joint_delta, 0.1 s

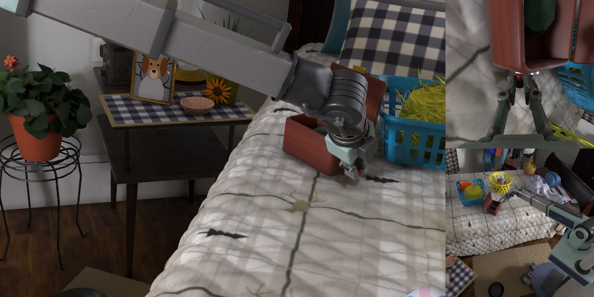R joints 14 72 171 171 41 -57 -150, 894 -87 716, 46 45 -76, 73 30 62, 13. Torso joints 646. Base. Camera 337 -1024 1208, 27 87 -41, 96 -27 8

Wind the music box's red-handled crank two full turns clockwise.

R490518507507416448580487 B500500500
